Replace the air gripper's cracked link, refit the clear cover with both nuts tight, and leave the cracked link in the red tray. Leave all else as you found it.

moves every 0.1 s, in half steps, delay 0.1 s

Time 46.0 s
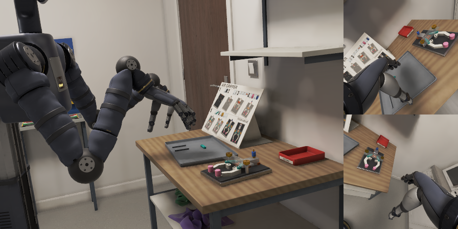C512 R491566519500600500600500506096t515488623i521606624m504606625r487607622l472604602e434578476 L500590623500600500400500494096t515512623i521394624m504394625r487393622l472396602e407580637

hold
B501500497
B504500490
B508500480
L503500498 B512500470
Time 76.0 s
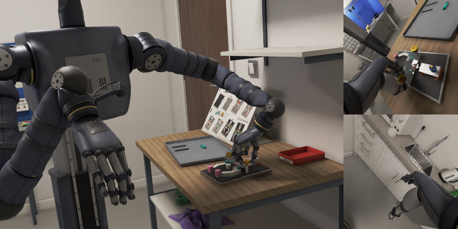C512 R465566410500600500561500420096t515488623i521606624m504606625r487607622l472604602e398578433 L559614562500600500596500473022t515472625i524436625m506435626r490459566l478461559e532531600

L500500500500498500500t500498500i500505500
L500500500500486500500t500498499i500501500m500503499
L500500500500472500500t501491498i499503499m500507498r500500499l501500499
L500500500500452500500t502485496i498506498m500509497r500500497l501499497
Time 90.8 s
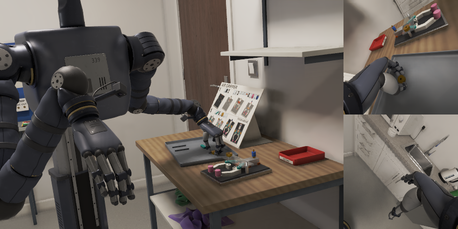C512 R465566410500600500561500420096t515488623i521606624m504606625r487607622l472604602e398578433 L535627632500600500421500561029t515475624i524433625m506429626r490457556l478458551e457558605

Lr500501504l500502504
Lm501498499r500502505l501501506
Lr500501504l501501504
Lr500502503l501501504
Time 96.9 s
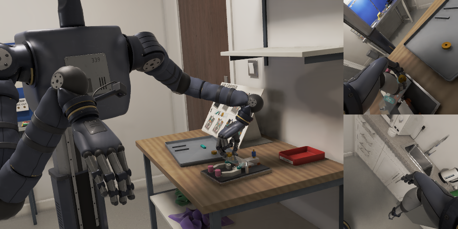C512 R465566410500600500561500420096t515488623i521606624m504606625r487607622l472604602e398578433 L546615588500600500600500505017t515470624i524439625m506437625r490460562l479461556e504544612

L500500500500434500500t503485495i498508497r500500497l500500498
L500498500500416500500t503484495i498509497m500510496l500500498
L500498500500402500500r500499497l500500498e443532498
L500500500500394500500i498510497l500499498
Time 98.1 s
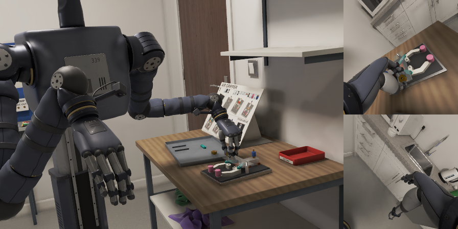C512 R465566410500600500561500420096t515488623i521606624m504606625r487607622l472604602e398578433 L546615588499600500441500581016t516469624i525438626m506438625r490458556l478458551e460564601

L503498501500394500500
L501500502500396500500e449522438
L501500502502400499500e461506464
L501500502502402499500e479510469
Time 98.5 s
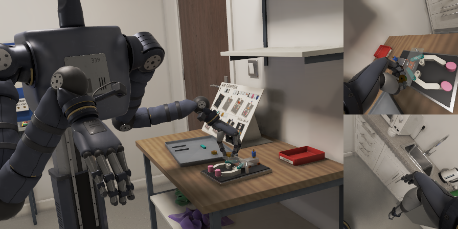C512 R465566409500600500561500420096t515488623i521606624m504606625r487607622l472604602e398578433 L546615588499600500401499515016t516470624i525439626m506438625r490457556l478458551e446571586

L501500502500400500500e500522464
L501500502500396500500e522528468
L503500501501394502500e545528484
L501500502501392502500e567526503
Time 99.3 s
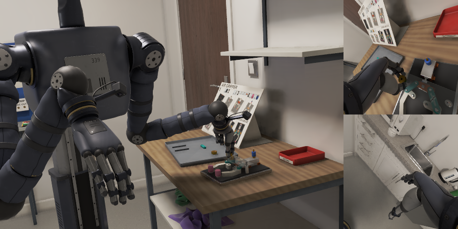C512 R465566410500600500561500420096t515488623i521606624m504606625r487607622l472604602e398578433 L546615588501600499483500401016t513471624i524441625m506439625r490457556l478458551e460583574

L502498503501418502500e589530403
L501498502499436503500e580522386
L498498501499452503500t505483495i498506498m500506497e569510395
L500500500501466504500t502492498i499503499m500503499e551502429
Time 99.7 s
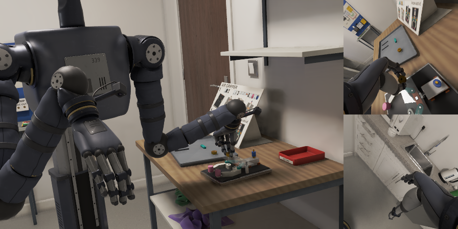C512 R465566409500600500561500420096t515488623i521606624m504606625r487607622l472604602e398578433 L546615588501600499542499409016t513471624i524441625m506438625r490457556l478458551e481590547

L501500502499480503500t499501500i500501500m500499500e534498460
L501498502500496500500t499502500i500499500m500499500e514498474
L500498500500512500500t500503500i500497500m500497500e498500475
L500498500501534502500t501503500i500496500m500496500
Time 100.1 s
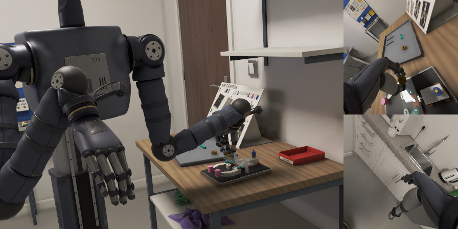C512 R465566410500600500561500420096t515488623i521606624m504606625r487607622l472604602e398578433 L547615588500600499546499411021t512474624i524439625m506436626r490457556l478458551e485590540

L500498500501556502500t502509500i500488500m500490500r500501502l500501501e435504554
L500498500500576500500t502509500i500486500m500489500r500502506l501502505e406496604
L498500501499590498500r500501504l500501503e393478630
L497500499497598499500t501503500r501503504l501501505e393456642
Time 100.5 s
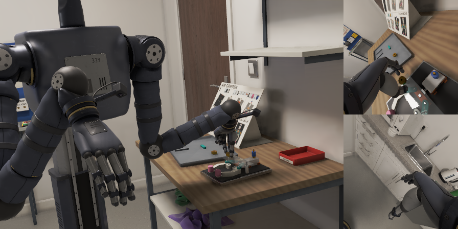C512 R465566410500600500561500420096t515488623i521606624m504606625r487607622l472604602e398578433 L547614588500600501495501400043t514483624i524425625m506425626r490459560l478460555e468588559

L498500497498600501500t501501500i499498500m501499500r500502504l501501504e402442627
L498500497498602501500t501500500
L498502497497604499500r500500502l500500502e420418607
L499500498497608499500r500499502l500500501
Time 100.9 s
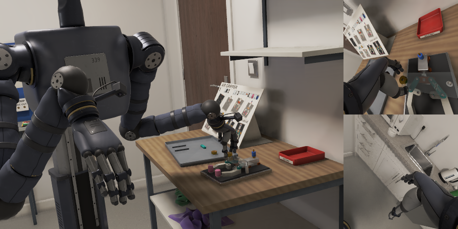C512 R466566409500600500561500420096t515488623i521606624m504606625r487607622l472604602e398578433 L547615588499600501428500431045t515483624i523423625m507424626r490461564l479461559e449574584

L499500498497610499500e460386616
L498500501496604498500
L498500501496586498500
L500500500497572499500e528404577
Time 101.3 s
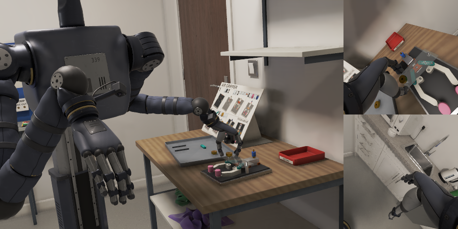C512 R465566410500600500561500420096t515488623i521606624m504606625r487607622l472604602e398578433 L546614588499600500400499498045t515483624i523423625m507424626r490460566l479461559e447549608

L500500500498566501500e525448541
L501500502499566498500e521478520
L499500503499568498500e523492513
L499498503499568498500e533496514
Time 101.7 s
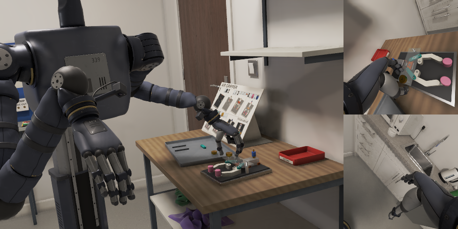C512 R465566410500600500561500420096t515488623i521606624m504606625r487607622l472604602e398578433 L546615588499600500409499541045t515483624i523423625m507424626r490460566l479461559e451542614

L503498501500576500500e538520503
L503500501500584500500e546552486
L502500499498594501500e560570474
L499500498500602500500e577568472
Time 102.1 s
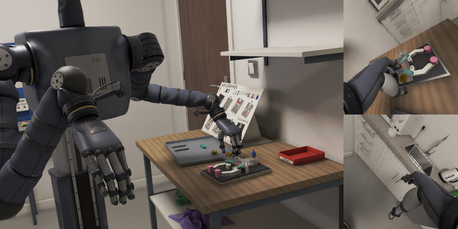C512 R465566410500600500561500420096t515488623i521606624m504606625r487607622l472604602e398578433 L546614588500600500455500589045t515483624i523423625m507424626r490460566l479461559e462551612

L500500500500608500500e593536488
L500500500500610500500
L500500500501610502500
L500502500501610502500
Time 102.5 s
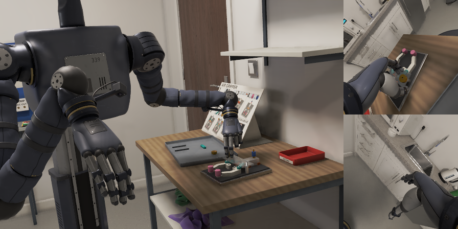C512 R466566410500600500561500420096t515488623i521606624m504606625r487607622l472604602e398578433 L547614588501600499523501597045t515483624i523423625m507424626r490460566l479461559e476554611

L501500502501610502500
L500500500503610501500e584450511
L498500501503602501500t500495500i500505500m500506500
L498500501501590502500
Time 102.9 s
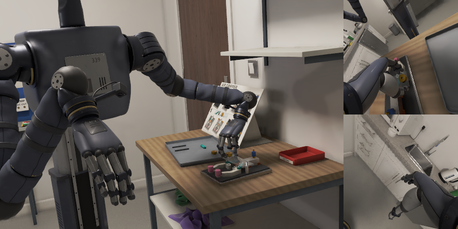C512 R466566410500600500561500420096t515488623i521606624m504606625r487607622l472604602e398578433 L547615588500600500591500541043t515482624i523424625m507425626r490460566l479461559e500543614

L500500500500574500500t500495500i500505500m500506500
L500502500500554500500t500496500i500505500m500506500
L499502498500534500500t500496500i500505500m500506500
L500500500t500496500i500505500m500506500
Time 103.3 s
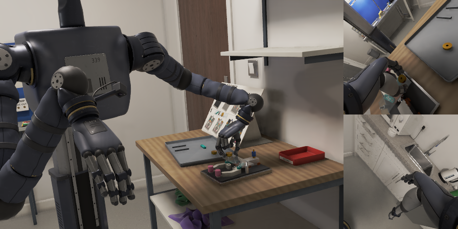C512 R465566410500600500561500420096t515488623i521606624m504606625r487607622l472604602e398578433 L547615588500600500600500502031t515477624i523431625m507432626r490460566l479461559e505540614

Lt500496500i500505500m500506500
Lt500496500i500505500m500501500
L500500500500500500500t500496500i500505500
Lt500495500i500505500
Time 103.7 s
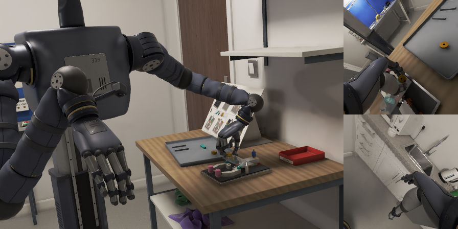C512 R465566410500600500561500420096t515488623i521606624m504606625r487607622l472604602e398578433 L546615588500600500600500499021t515472624i524437626m507435626r490460566l479461559e506539614

Lt500498500i500502500m500503499
L500500500500490500500t500492498i499505498m499507498r500500499l500500499
L500500500500476500500t501485495i499508497m499510496r500500497l501500497
L500500500500458500500t502482494i499510497m499510496
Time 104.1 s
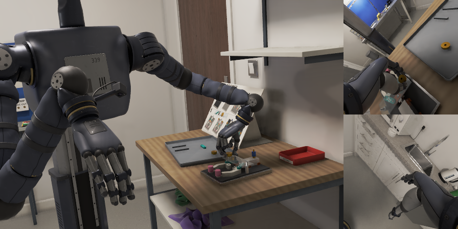C512 R465566410500600500561500420096t515488623i521606624m504606625r487607622l472604602e398578433 L546615588500600500600500507018t515470624i524438625m506437626r490460564l479461558e505540614

L502500499500440500500m500510496r500500497
L502500499500420500500t502482495i498510497m500511496r500500497l501500498e458524502
L502498499500404500500t502483495l500500498
L502500499500396500500r500500497l500500498
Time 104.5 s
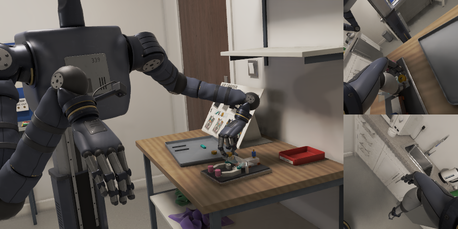C512 R465566410500600500561500420096t515488623i521606624m504606625r487607622l472604602e398578433 L546615588499600500586500552017t515469624i524438626m507437626r490460561l479461555e500544614

L502500499499394498500t501487496i498508497m499510496l500500498
L503498501501392497500r500499497l500499498
L503498501502392499500t501485495i498509497m499511496l500499498e402554470
L503500501500394500500t501483495i498511497
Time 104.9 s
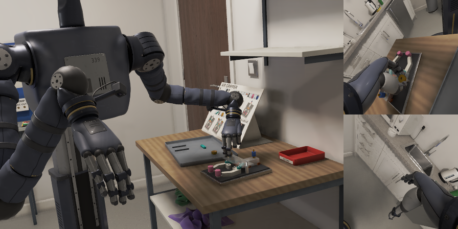C512 R465566410500600500561500420096t515488623i521606624m504606625r487607622l472604602e398578433 L546615588499600500513500599017t516469624i524438626m506437626r490460558l479460552e477555611

L504500499500394500500r500499499l500499499
L504500502502392499500l500499499
L504500502503392498500t501482494r499499499
L504500502503392498500
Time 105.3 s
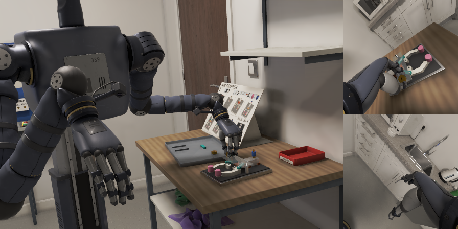C512 R465566409500600500561500420096t515488623i521606624m504606625r487607622l472604602e398578433 L546615588499600499445500584017t516470624i524438626m506437626r490459557l478459551e461561604

L504500502502394499500
L502500503502396499500t500482494r500498499e446536430
L502500503502398499500e459524446
L502500503502400499500e476518458
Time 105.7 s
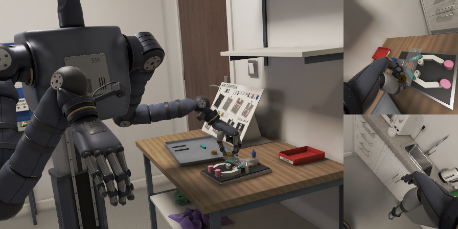C512 R465566409500600500560500420096t515488623i521606624m504606625r487607622l472604602e398578433 L546615587499600499402499520017t516470624i524439626m506438626r490457556l478458551e446568590

L502500503503400501500e496522462
L502500503501398502500e516528467
L502500503501394502500e540530480
L501500504503392501500e561528497
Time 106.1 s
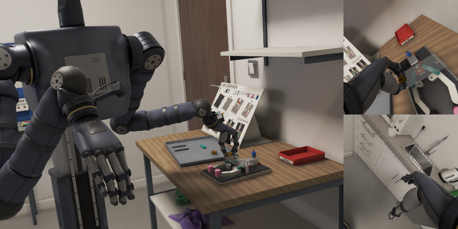C512 R465566409500600500561500420096t515488623i521606624m504606625r487607622l472604602e398578433 L546615587499600498415498448017t515471624i523440626m506438626r490457556l478459551e444573582

L501500504503392501500e579530502
L501500504501392502500e591544470
L501500504501392502500
L499498503501400502500i499507497m500508496
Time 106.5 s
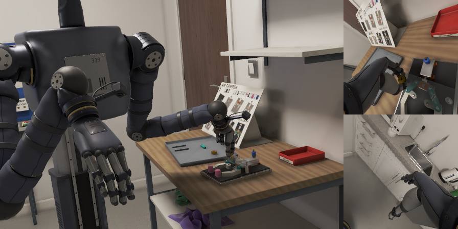C512 R465566410500600500561500420096t515488623i521606624m504606625r487607622l472604602e398578433 L547615588500600499479499402017t515471624i523441625m506439626r490457556l478459551e460580579

L499498503500416500500e584540395
L499498503500432500500e578532365
L498498501501448502500e570516375
L498500501501462502500t502486497i499504499m500506498e557502413
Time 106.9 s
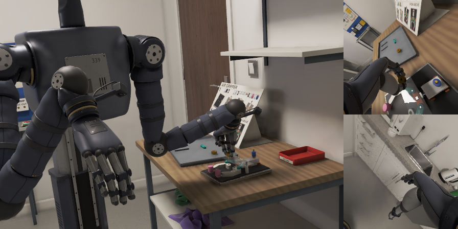C512 R466566409500600500561500420096t515488623i521606624m504606625r487607622l472604602e398578433 L547615588500600499541499409017t513471624i524441625m507438625r490457556l478459551e481590549

L498500501501476502500t501497500i500501500m500502500e537498448
L498498501501488502500t500501500i500499500m500499500e522498468
L498498501500504500500t500503500i500498500m500498500e504500481
L500498500500522500500t500503499i500497499m500497499e481502496
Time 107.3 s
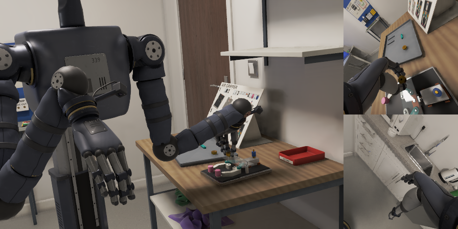C512 R466566410500600500561500420096t515488623i521606624m504606625r487607622l472604602e398578433 L546615588500600499550500413021t513474625i524440625m507436626r490457556l478459551e486590540

L500498500500546500500t501504500i500493500m500494500r500501501l500500501e451504524
L500498500502566499500t501511500i500485501m500487500r500502504l500500503e419502574
L500498500502584499500t502508500i500487501l500501503e398490620
L498498501500596500500r500501506l501502505e392466643
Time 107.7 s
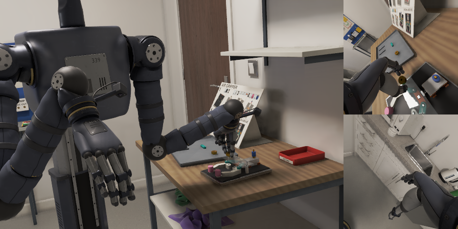C512 R466566409500600500561500420096t515488623i521606624m504606625r487607622l472604602e398578433 L547614588500600501515501401039t514481625i524429626m507427626r490458558l478459553e477590548

L499500498497604499500i500497500l501501503e394448632
L499500498497608499500r500500504l500500503
L499500496497610499500r500500502l500500502
L499500496497610499500t500499500r500500502e429406616
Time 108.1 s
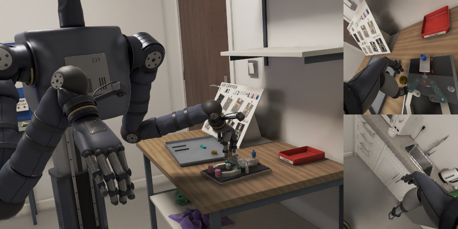C512 R465566410500600500561500420096t515488623i521606624m504606625r487607622l472604602e398578433 L547614588499600501441500419046t515484624i524424626m507423626r490459564l478460557e455581575

L499500498497610499500
L498498501497608499500r500501501l501500501e477378619
L501498502498592497500r500501501
L502498499498576497500
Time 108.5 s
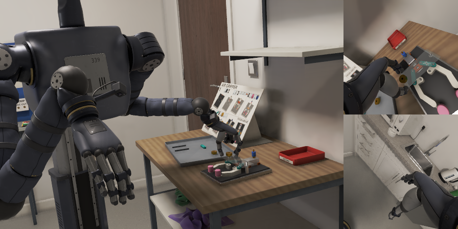C512 R465566410500600500561500420096t515488623i521606624m504606625r487607622l472604602e398578433 L546614588499600501400499493045t515483624i524423626m507423626r490460565l479460559e446553605

L499500498497570499500l500501501e531420564
L500500500498568501500e526464531
L501498502497568499500e524488515
L501498502499568498500e531494513
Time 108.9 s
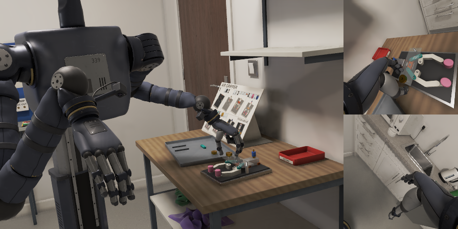C512 R465566410500600500561500420096t515488623i521606624m504606625r487607622l472604602e398578433 L546614588499600501407499537045t515483624i524423626m507423626r490460566l479461560e450543613

L503500501499574498500e537516504
L503500501499584498500e545548489
L502500499499594498500e558566478
L502500499500602500500e576570473
